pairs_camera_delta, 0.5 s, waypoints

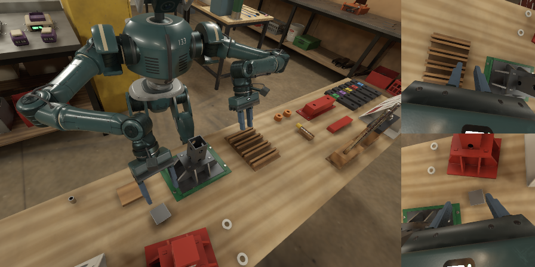R -113 171 568, 23 91 35, -78 39 -48, 78. L 176 -31 743, 17 91 37, -84 33 -44, 28. Base. Camera 651, 10 -69 -72

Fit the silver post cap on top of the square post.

R: position x=-16 y=+38 z=+14 rotation rx=-0.1 ry=+0.0 rz=-0.1 | L: position x=-1 y=+0 z=+0 rotation rx=-0.2 ry=+0.4 rz=-0.3 | base forward=+0 left=+0 turn_left=+0.0
